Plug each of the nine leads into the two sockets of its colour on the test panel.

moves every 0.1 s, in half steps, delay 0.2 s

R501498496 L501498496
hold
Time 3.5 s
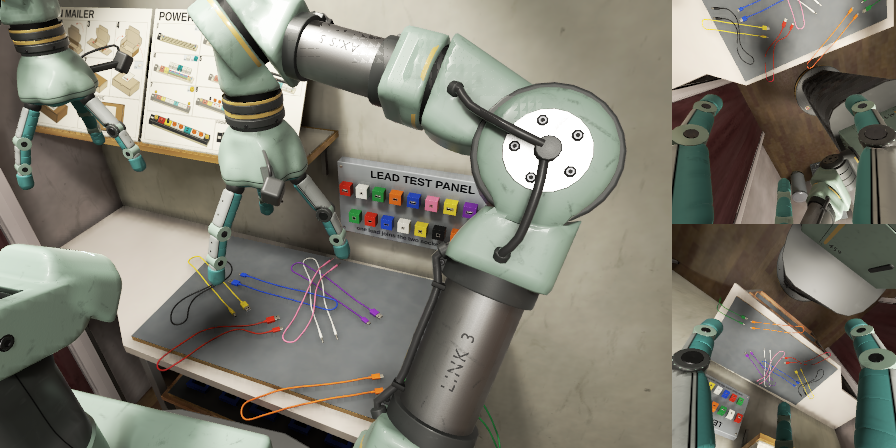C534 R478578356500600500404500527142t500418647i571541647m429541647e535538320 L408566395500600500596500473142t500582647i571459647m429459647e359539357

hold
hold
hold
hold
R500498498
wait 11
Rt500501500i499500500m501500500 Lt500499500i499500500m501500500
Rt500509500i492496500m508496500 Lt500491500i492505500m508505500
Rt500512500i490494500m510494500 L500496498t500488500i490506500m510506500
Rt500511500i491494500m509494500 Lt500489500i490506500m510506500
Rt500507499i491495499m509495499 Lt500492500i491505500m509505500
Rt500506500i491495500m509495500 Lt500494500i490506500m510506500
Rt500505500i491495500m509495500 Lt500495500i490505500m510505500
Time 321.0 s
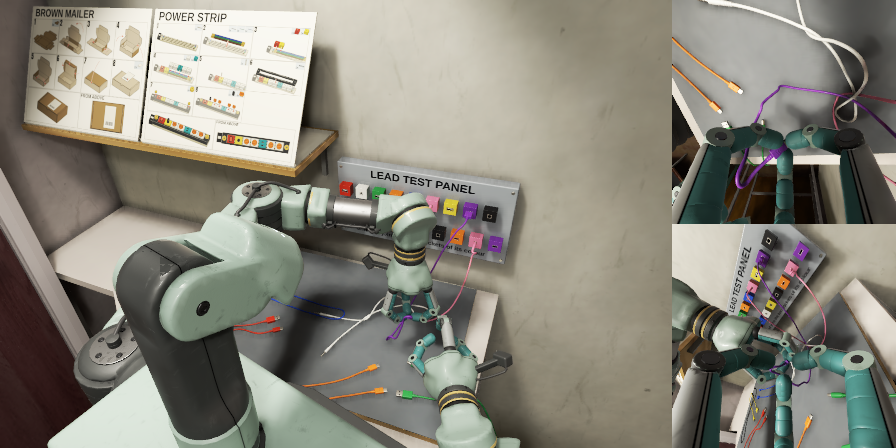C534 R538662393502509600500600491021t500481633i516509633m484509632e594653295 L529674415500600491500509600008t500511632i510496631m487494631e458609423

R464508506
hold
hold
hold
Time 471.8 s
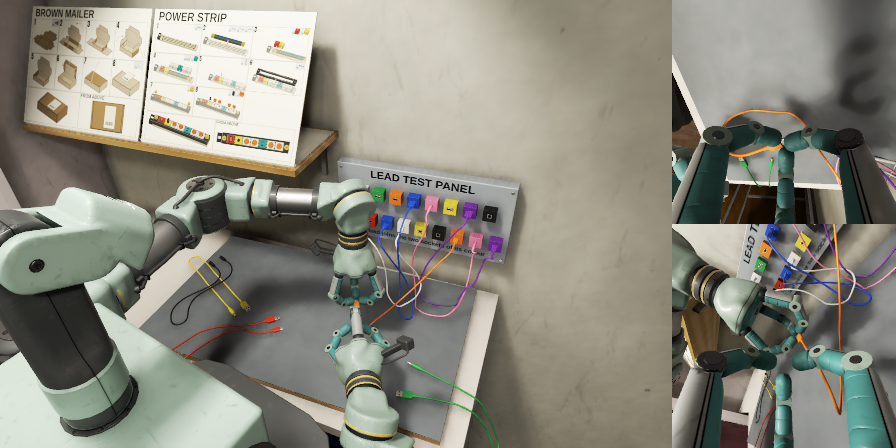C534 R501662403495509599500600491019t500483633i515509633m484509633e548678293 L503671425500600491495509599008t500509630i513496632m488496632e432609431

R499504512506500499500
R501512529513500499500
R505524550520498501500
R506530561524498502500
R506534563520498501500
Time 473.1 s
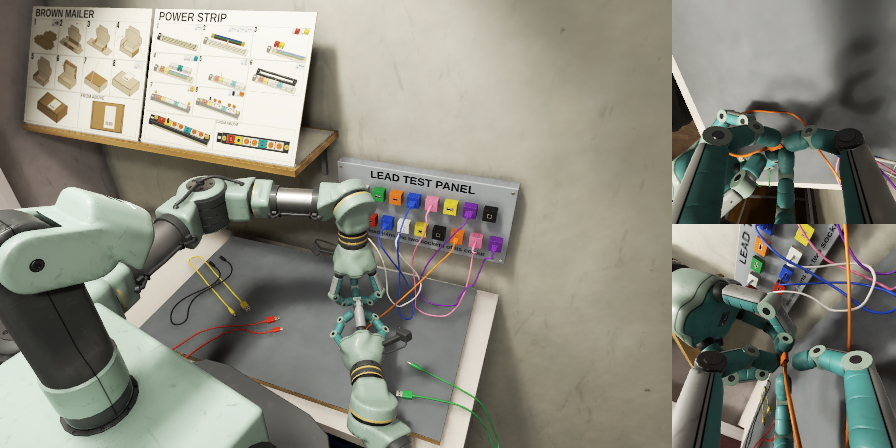C534 R503671420494495600500600505019t500483633i515509633m484509633e538685299 L503671425501600491495509599008t500509630i512495632m487496632e432609431

Rt500504500i497498500m504498500
Rt500505500i496497500m505498500
Rt500505500i496497500m505498500
Rt500504500i496497500m505497500
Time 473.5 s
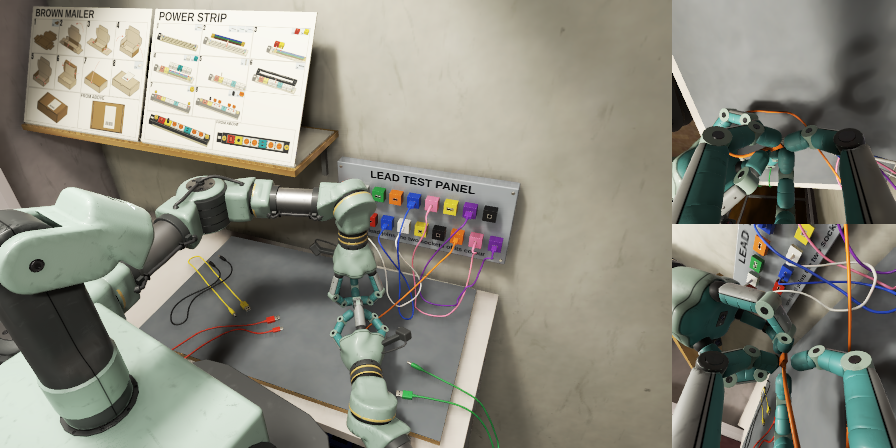C534 R503671420494495600500600505016t500485633i514508633m486508633e538685300 L502671425501600491495509599008t500509630i512495632m487496632e432609431

Rt500504500i496498500m505497500
Rt500505500i495498500m505497500
Rt500500499i500500499m503498500
Rt500505496i492495494m508496494 Li491501495
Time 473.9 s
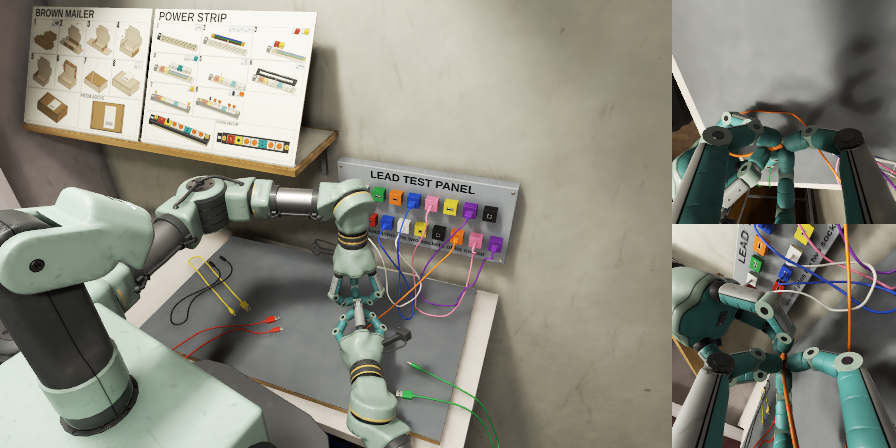C534 R503671420494495600500600505006t500490633i510506634m491505634e538685300 L502671425501600491495509599008t500509630i512495632m487496632e432609431

Rt500510493i486492488m514492488
L499498498
Rt500509494i486492489
hold
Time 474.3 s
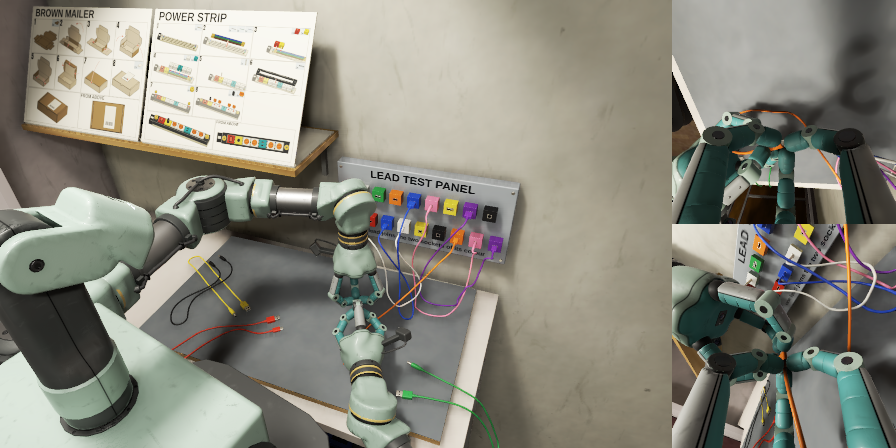C534 R503671420494495600500600505005t500491632i511506634m492505634e538685300 L503671425501600491495509599008t500509630i512495632m487496632e432609431

hold
Lt500499500i495501498m504501498
Lt500499500i499500500m501500500
Lt500502500i501499500m499499500
Lt500503500i503498500m497498500
Lt500505500i504498500m496498500
Lt500506501i504497500m496497500
Lt500506501m498497500
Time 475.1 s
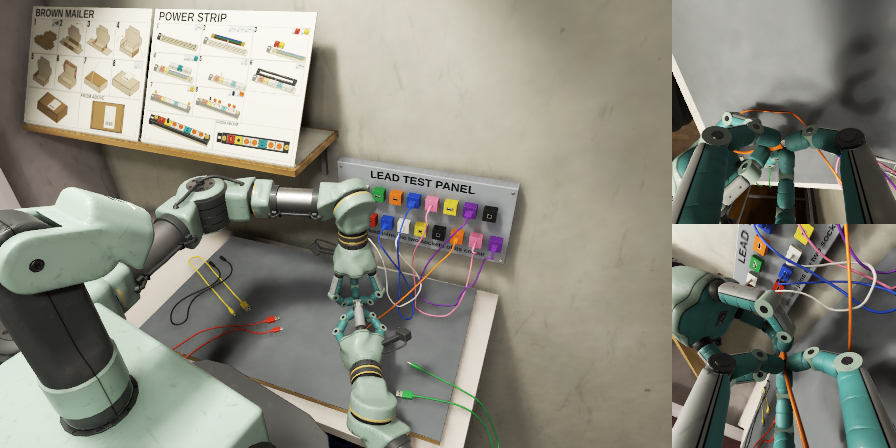C534 R503671420494495600500600505005t500491632i511506634m492505634e538685300 L503671425500600491495509599010t500511630i513495632m486495632e432609431

Lt500504502i501497501m499497501
Lt500503502
hold
L498494501m500499500
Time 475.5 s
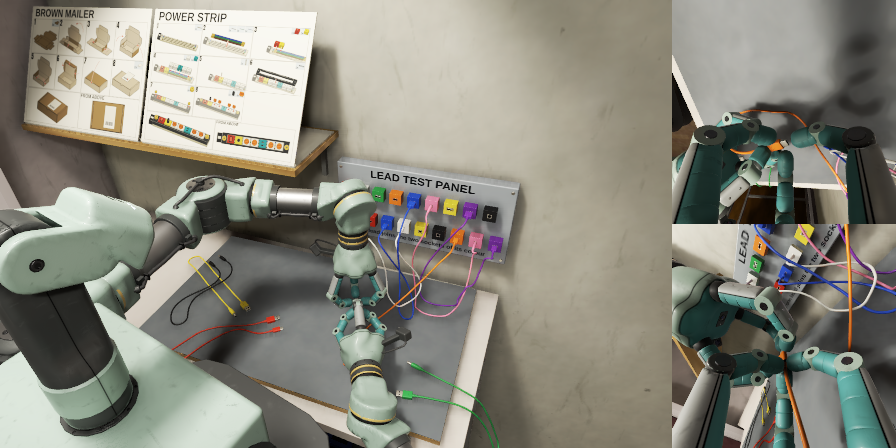C534 R503671420494495600500600505005t500491632i511506634m492505634e538685300 L503671425500600491495509599021t500518632i517491632m483492632e432609431

L499488506
L493480513502500500500
L483474521504500499500
L457472525508500500500
L426474528515500499500
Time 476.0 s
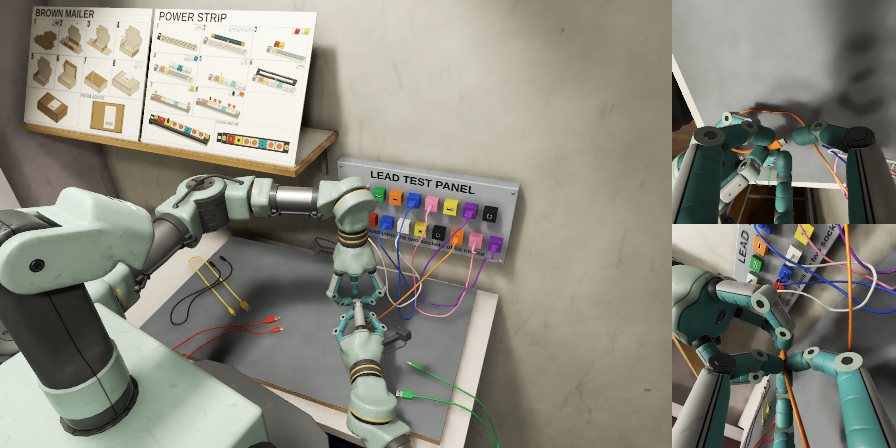C534 R503671420494495600500600505005t500491632i511506634m492505634e538685300 L502670426500600491495509599022t500519633i517491633m483491633e432608431

R500492502500502500500 L393478527516500502500
R501480504500506500500 L366482522512500501500
R506460512500514500500 L348484516
R510436521498526500500 L341484513
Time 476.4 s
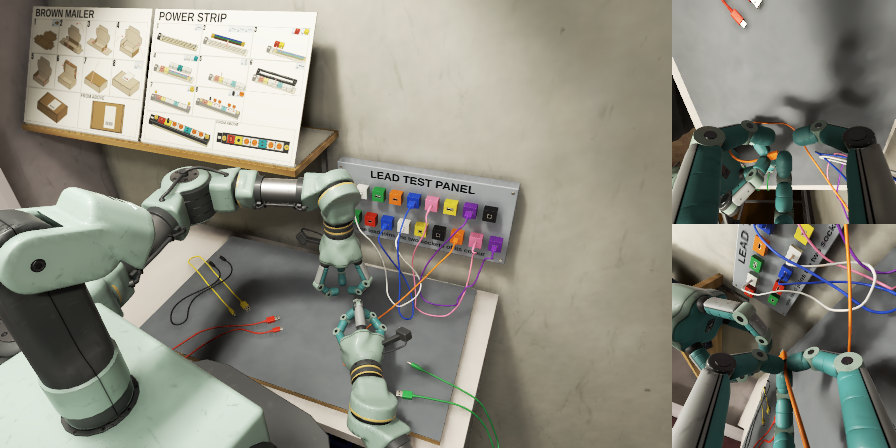C534 R503671420494495600500600505005t500491632i511506634m492505634e538685300 L496667430501600496495504600022t500519633i517491633m483490633e422605434

R514410530498536501500 L352486509502500500500
R516388539496546501500 L377488507
R519378543495550503500 L415492505
R524376549495550503500t500509494i485491489e405492636 L454494502
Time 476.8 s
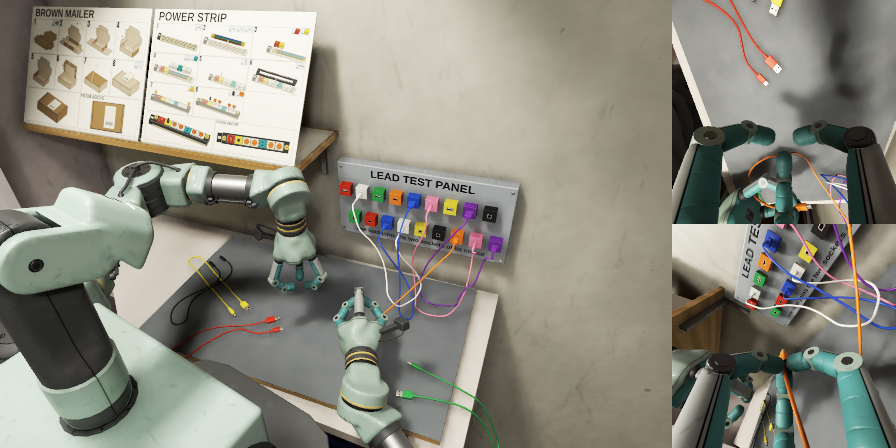C534 R504663424505495600500600505005t500491632i511506634m492505634e536685306 L469664433501600500495500600022t500519633i517491633m483490633e399603437

R529390554495546503500t500511493i483490487m515491486e411478629
R535412563495538503500t500511492i483490486m516490485e430466615
R539436573498526501500
R542460584 L501496496
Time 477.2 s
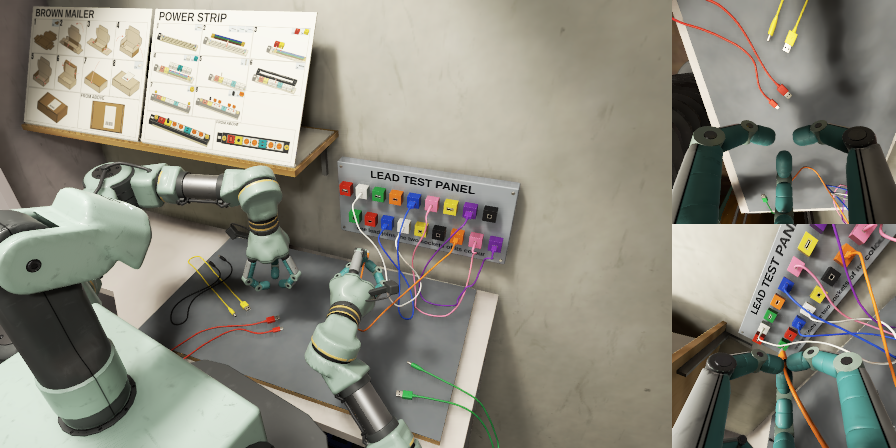C534 R508645432531498595500600502004t500491633i511506634m492505634e523684326 L459663434501600501495500600022t500519633i517491633m483490633e388603437

R545478590500508500500
R547486591
R542492584t500512491i481489484m517489484
R535492570
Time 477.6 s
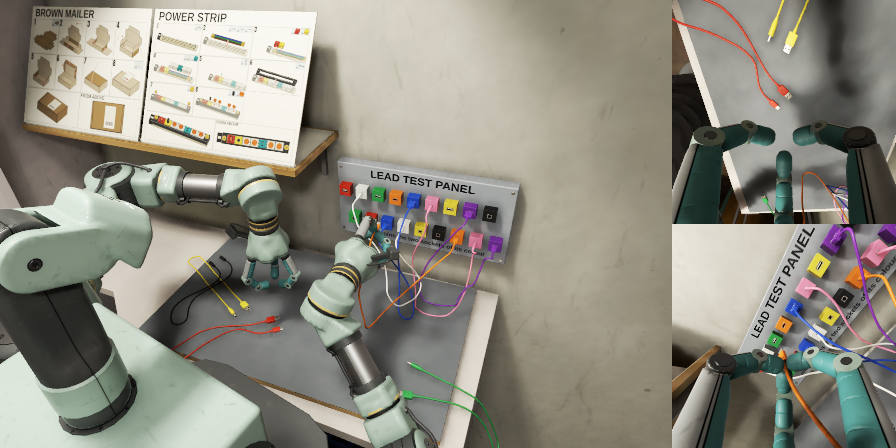C534 R515637445542499591499600501004t500491633i511506634m492505634e519676340 L459663434500600500495500600022t500519633i517491633m483490633e388602437

R525494551
R517494533
R510498517
hold
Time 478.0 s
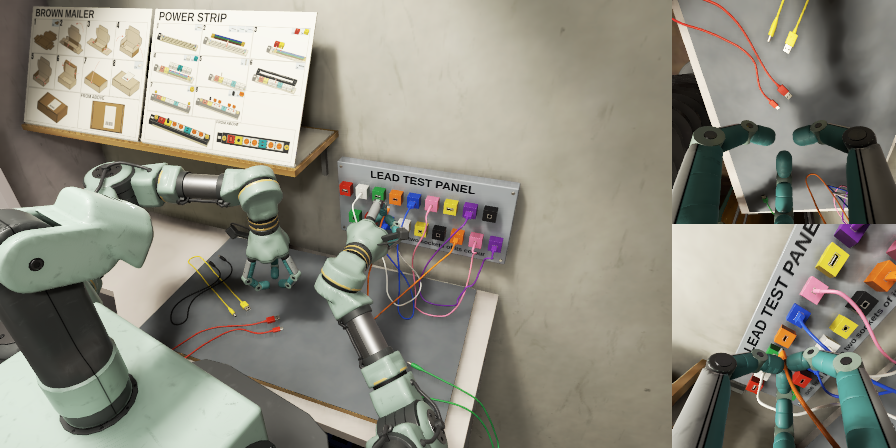C534 R521636457543499590499600501004t500491633i511506634m492505634e521669346 L459663434500600500495500600022t500519633i517491633m483490633e388602437

hold
hold
hold
hold
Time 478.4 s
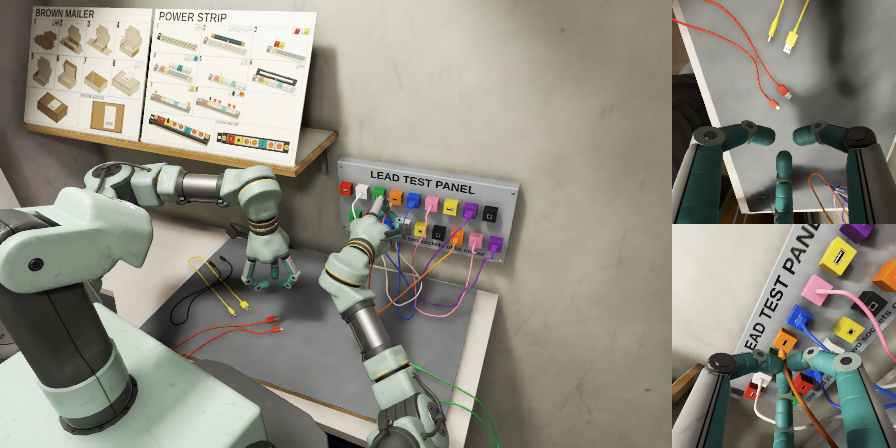C534 R522636460542499591499600501004t500491633i511506634m492505634e521667347 L459663434500600500495500600022t500519633i517491633m483490633e388602437

R501496496
R501496494
L503498497
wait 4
R503496503493500503500
R506496510487500505500
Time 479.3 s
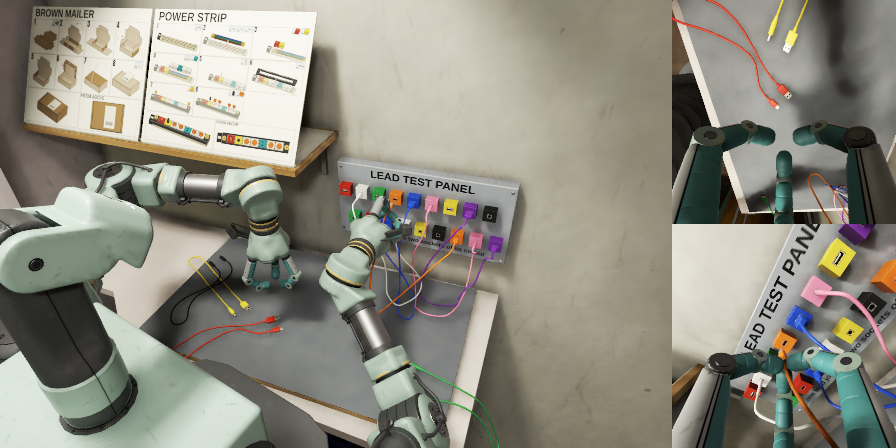C534 R522636459542499591499600501004t500491633i511506634m492505634e521667347 L459663434500600500495500600022t500519633i517491633m483490633e389602437

R510494519477500509500
R513496525471500510500
R513496525473500510500
R510496521478500507500
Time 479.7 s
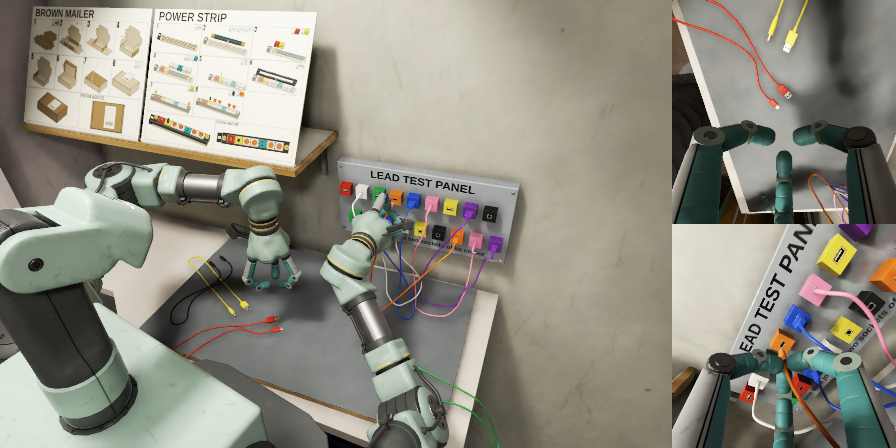C534 R523636461542506590497600495004t500491633i511506634m492505634e521665349 L459663434500600500495500600022t500519633i517491633m483490633e389602437

R507496514
R506496510
R506496508
hold
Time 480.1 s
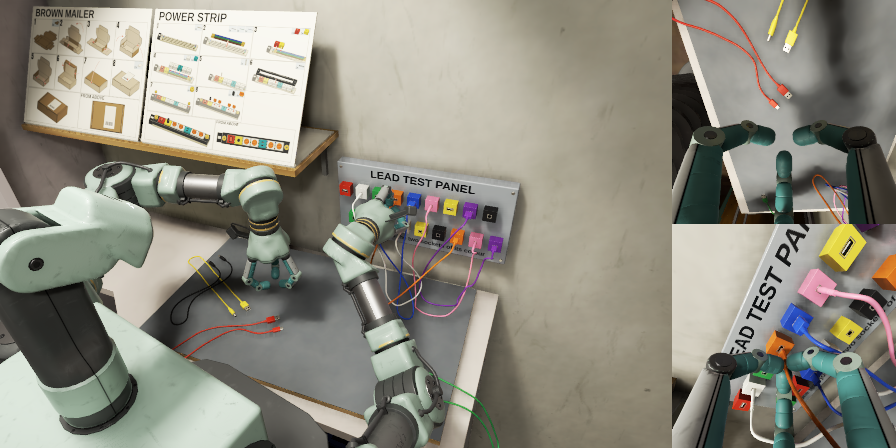C534 R525637465542520589492598482004t500491633i511506634m492505634e520659354 L459663434500600500495500600022t500519633i517491633m483490633e389602437

R503496503
hold
hold
hold
R505496503t500517486i476486475m523486475
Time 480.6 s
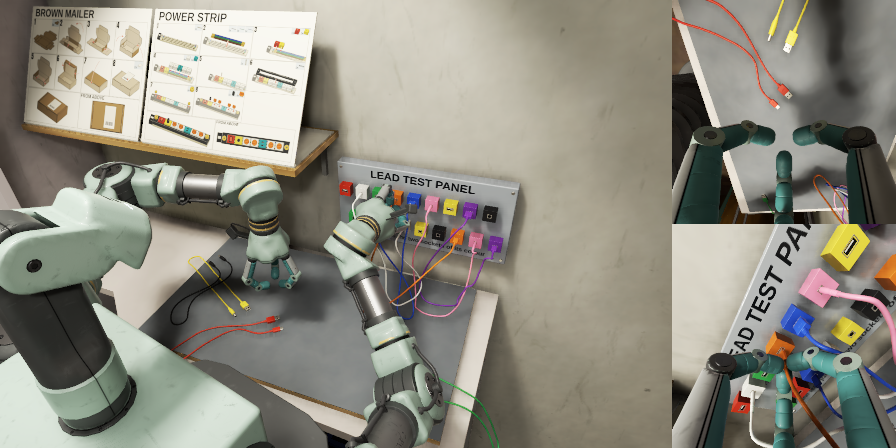C534 R525637466542520589492598481004t500491633i511506634m492505634e520658355 L459663434500600501495500600022t500519633i517491633m483490633e389602437

R506496508t500519484i474485472m525485472
R509496514
R512496519i473484472
R513496522
R512496519m526484471
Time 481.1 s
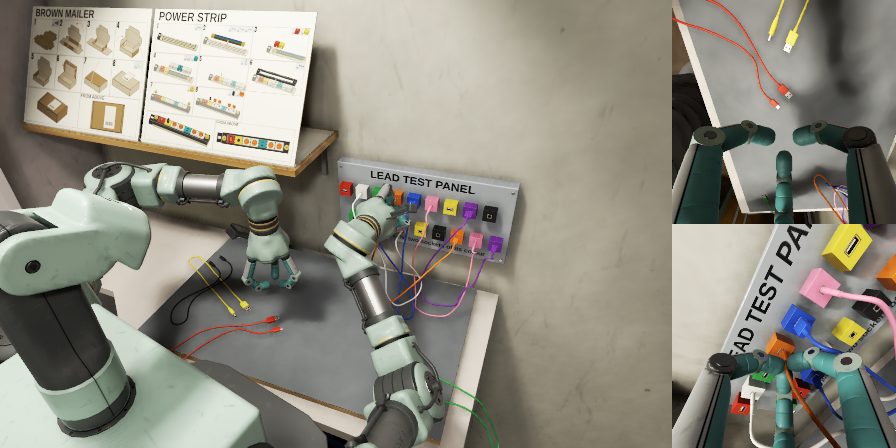C534 R525637467542520588492598481004t500492632i511507634m492506634e520657355 L459663434500600501495499600022t500519633i517491633m483490633e389602437

hold
hold
R511496515
hold
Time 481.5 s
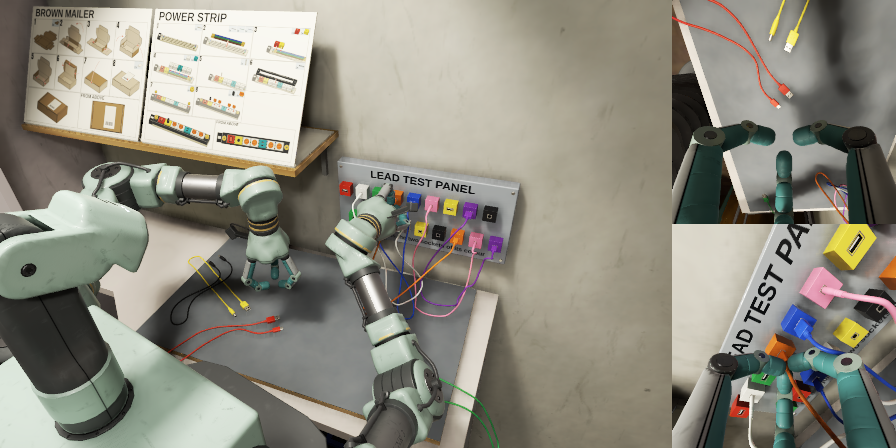C534 R526637468542521588492598481004t500493631i510508634m492506634e520656356 L459663433500600501495499600022t500519633i517491633m483490633e389603437

hold
R511494515
hold
R511492515
R513490515
hold
R513488515
hold
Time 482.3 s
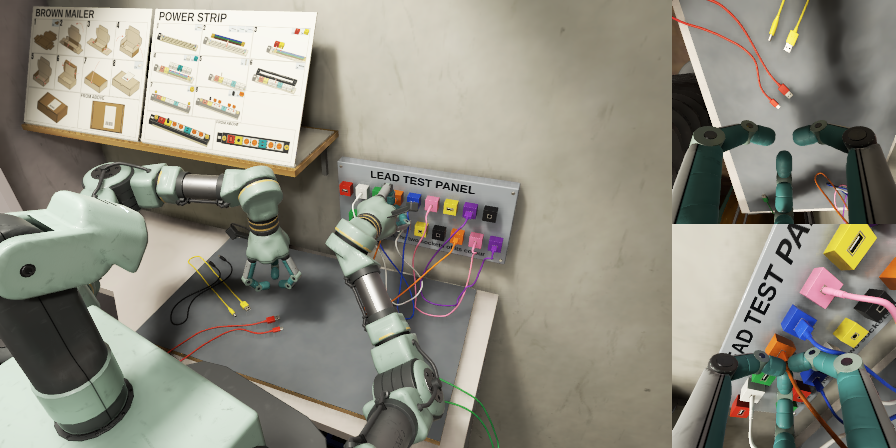C534 R526637468542521588492598481004t500494631i510508634m492506634e520656356 L459663434500600501495499600022t500519633i517491633m483490633e389603437

hold
hold
R506494508
R502496499t500516488i474483473m525484473
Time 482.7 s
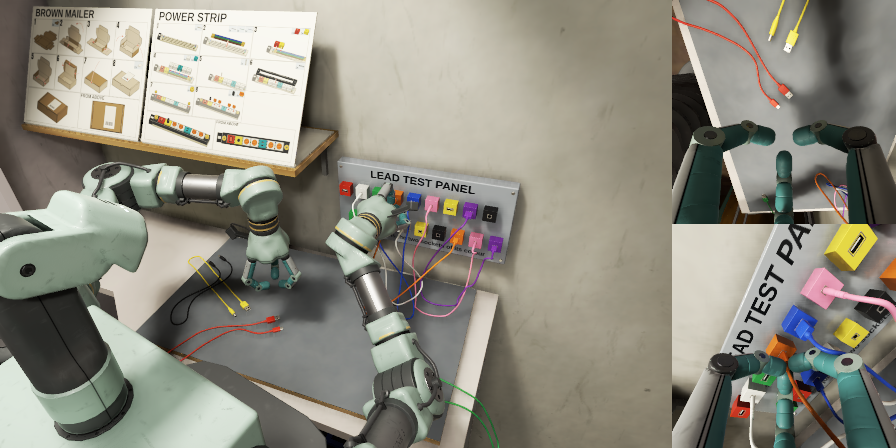C534 R526637468542521588492598480004t500494630i510508634m492507634e521656356 L459663434500600501495499600022t500519633i517491633m483490633e389603437

Rt500510491i480486480m519487480 L500498500
R502496499t500499498i493494492m505495492
R502496499t500491502i503500498m495502498
Rt500490503i505502499m493503499
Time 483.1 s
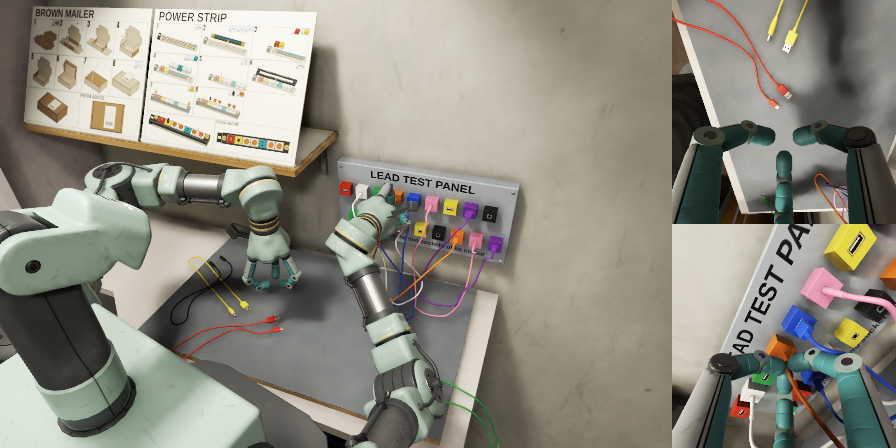C534 R526637468542521588492598481004t500493631i510507634m492506634e520656356 L459663434500600500495500600022t500519633i517491633m483490633e389603437

Rt500489504m492504501
Rt500495502m496502501
Rt500499500i502501500
Rt500501499
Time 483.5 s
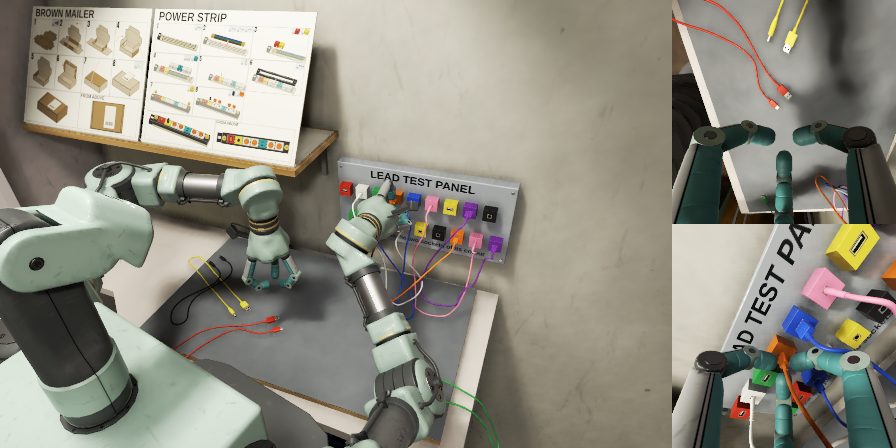C534 R526637468542520589492598481019t500482633i514508633m485508632e521656356 L459663434500600500495500600022t500519633i517491633m483490633e389602437

hold
Rt500501500i501500500
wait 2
Rt500499500i501500500
hold
R499496494
R496496489
R491496477504500499500i501501501
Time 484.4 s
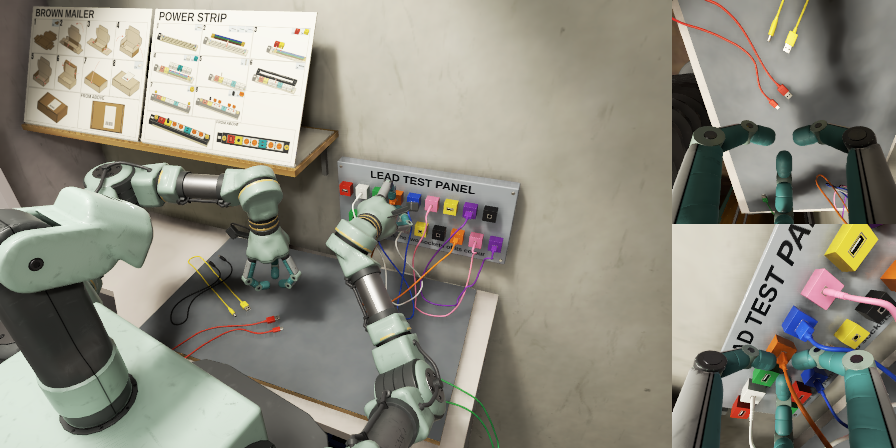C534 R526637468542520589492598481020t500482633i516509632m485509633e521656356 L459663434500600500495500600022t500519633i517491633m483490633e389602437

R484494461511498496500i500501501
R474490443520498492500
R466484424529498488500i499500500
R458480408529498488500
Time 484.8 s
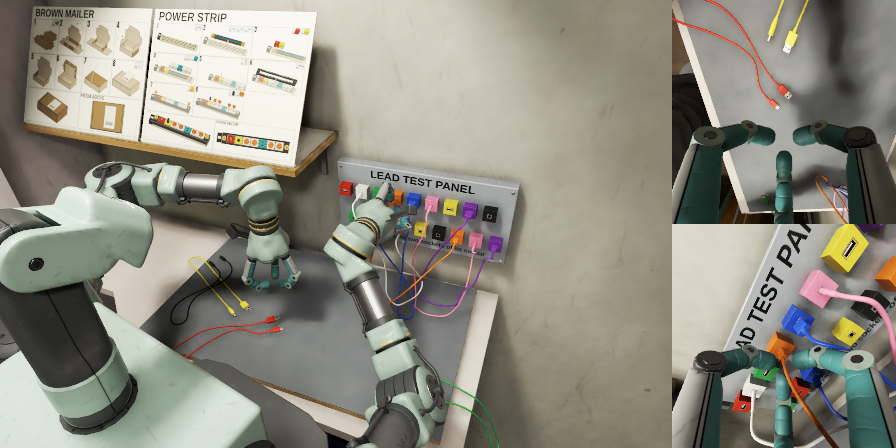C534 R525636465542517589494599484021t500482633i516510633m485509633e521659354 L459663434500600500495500600022t500519633i517491633m483490633e389602437

R453478395523500491500
R463480387513498495500e490562446 L506498491t500501500i501499500m499499500
R483486385e503554443 L518502484500502500500
R520496388500496500500e530542431 L539506464500508500500t500501500
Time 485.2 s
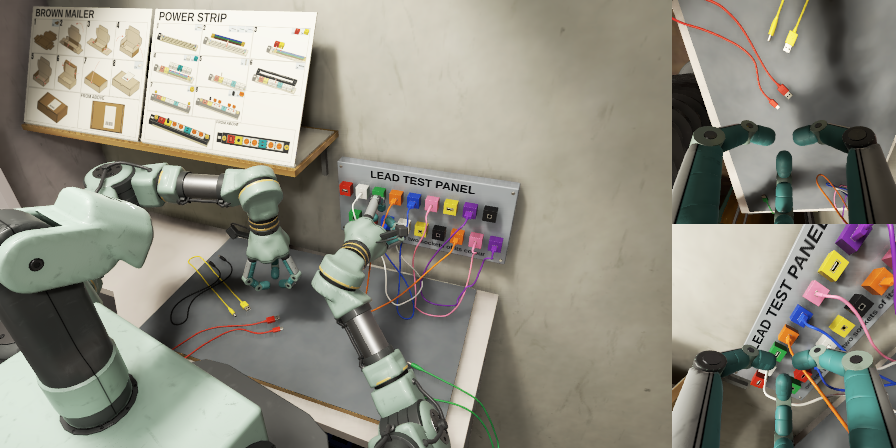C534 R518633451542502591499600498020t500482633i516509633m485509633e521669346 L459663434500600500495500600023t500519633i517491633m483490633e389602437

R560506393498492501500e567528415 L566512444500512500500
R589514397496490501500e596514395 L589514426500516500500
R607520400496488501500e612500378 L602518413500520500500
R613522401494488501500e617486365 L608520408500520500500
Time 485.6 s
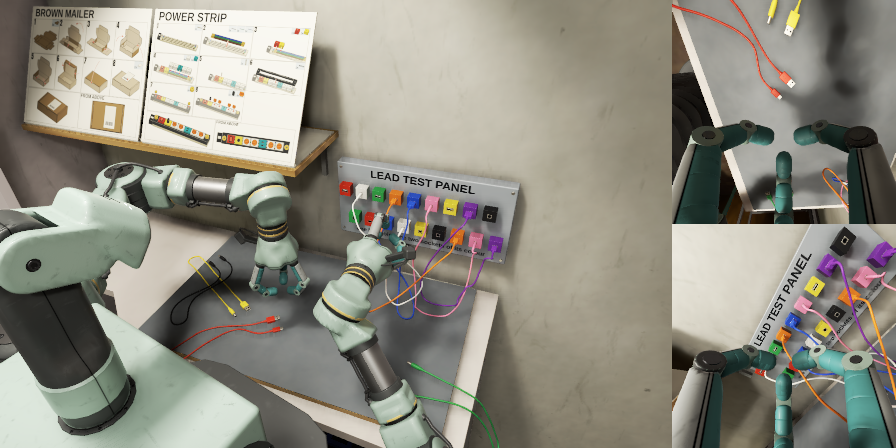C534 R521633433539502592499600499020t500482633i516509633m485509633e525677335 L465665429500600500499500600025t500520633i518490633m482490633e394603437

R615524401493488503500e618474355 L608522404500522500500
R615522403493488503500e614460346 L608524404500520500500
R615522403495488503500e603448337 L611528402500522500500
R615522403496488501500e592436332 L613532403500522500500
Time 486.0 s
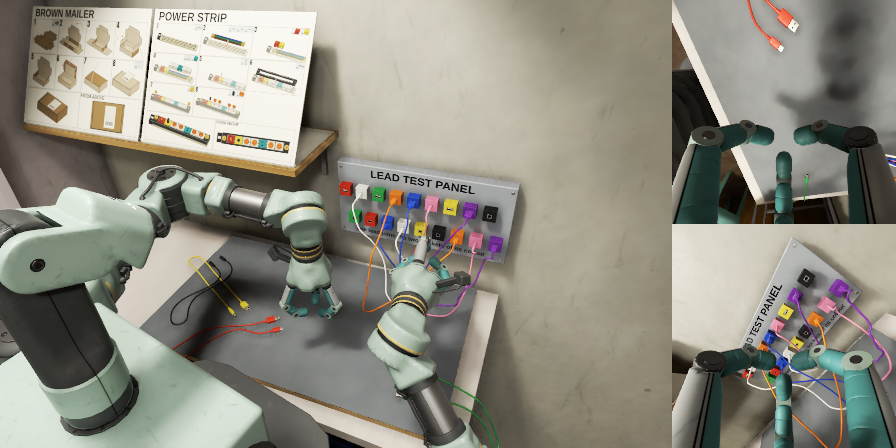C534 R539637418533505594499600495020t500482633i516509633m485509633e543676315 L483668415500600500510500599025t500520633i518490633m482490633e413605436

R615522403496488501500e578424331 L610536404500522498500
R615522403494488501500e565414334 L608540406500522498500
R615522403494488501500e551404341 L606542407500520498500
R612522405494488501500e540396355 L603540411500518498500
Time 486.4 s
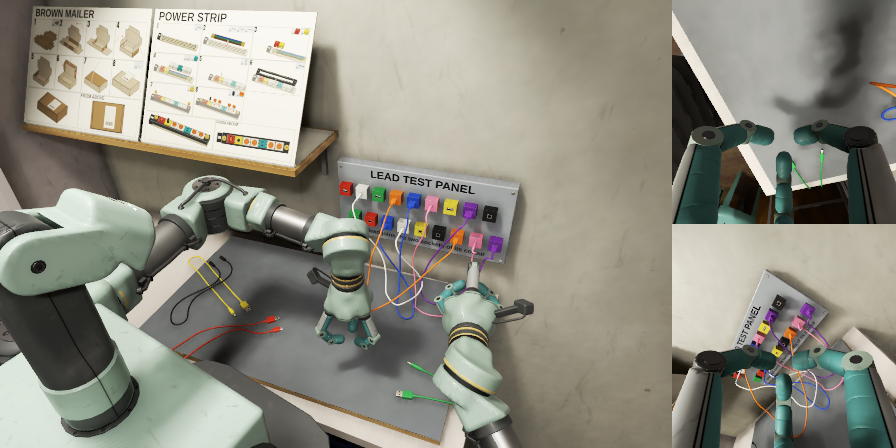C534 R558642403526508596498600493020t500482633i516509633m485509633e558667288 L501674400500600500522500597025t500520633i518490633m482490633e435609430

R608520408496488501500e530392371 L598540414500516498500
R595518419496488501500e521400398 L585534425500512498500
R572512437 L565526441
R547506457498494501500 L542516462
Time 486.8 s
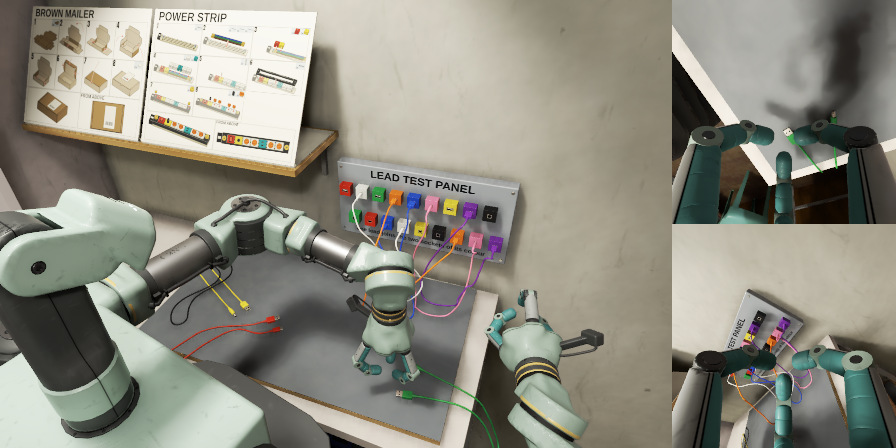C534 R576646389520511597498599489020t500482633i516509633m485509633e566652264 L518681386500600500532500595025t500520633i518490633m482490633e453613419

L521506480
R508498492
hold
hold
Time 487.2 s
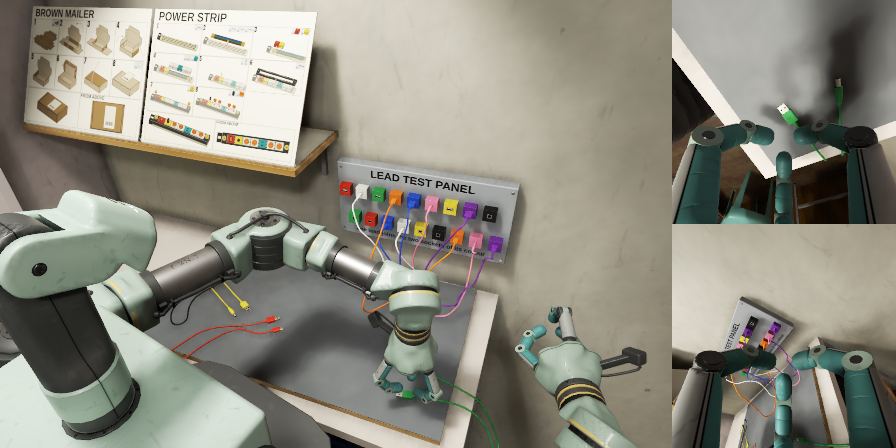C534 R584648382517512598498599488020t500482633i516509633m485509633e567641254 L525684380500600501534499594025t500520633i518490633m482490633e462616411

hold
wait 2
R494496501 L496498501
R491498502 L493498503
hold
